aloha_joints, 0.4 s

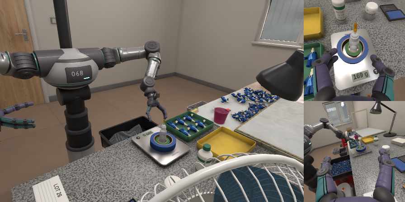R joints 133 61 15 88 30 -75 -25, 347 -225 1001, 16 98 -7, 97 -17 -14, 83, tips 0 -50 96, 8 49 97, -8 49 97. L joints 119 61 32 121 19 30 -1, 393 217 862, 72 -22 -66, -30 -95 -1, 59, tips 0 36 96, 8 -35 97, -8 -35 97. Torso joints 279. Camera 879 -267 1244, -68 62 -40, 66 75 5
[2.070, 1.058, 0.558, 2.112, 0.333, 0.531, -0.013, 0.71, 0.000, 0.036, 0.096, 0.008, -0.035, 0.097, -0.008, -0.035, 0.097, 2.318, 1.069, 0.261, 1.533, 0.517, -1.305, -0.431, 1.00, 0.000, -0.050, 0.096, 0.008, 0.049, 0.097, -0.008, 0.049, 0.097, 0.279]

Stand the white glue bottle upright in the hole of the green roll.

[2.433, 0.854, 0.268, 2.140, 0.890, 0.413, -0.257, 1.00, 0.000, 0.049, 0.097, 0.008, -0.049, 0.097, -0.008, -0.049, 0.097, 2.324, 1.069, 0.259, 1.535, 0.516, -1.304, -0.427, 1.00, 0.000, -0.050, 0.096, 0.008, 0.049, 0.097, -0.008, 0.049, 0.097, 0.278]
